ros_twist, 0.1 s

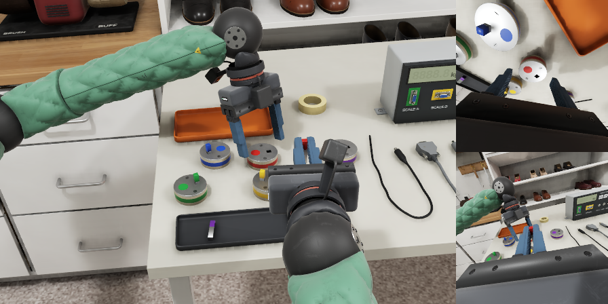R 607 598 164, -3 100 -3, 100 3 3, 7. L 541 779 47, 18 -22 -96, 76 65 0, 78. Camera 552 13 585, -8 80 -59, 100 6 -5

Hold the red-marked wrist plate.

right_twist: {linear: {x: 0.000, y: 0.000, z: 0.000}, angular: {x: 0.00, y: 0.00, z: 0.00}}
right_gripper: {position: 0.000}
left_twist: {linear: {x: 0.001, y: -0.001, z: -0.070}, angular: {x: 0.00, y: 0.00, z: 0.00}}
left_gripper: {position: 0.078}
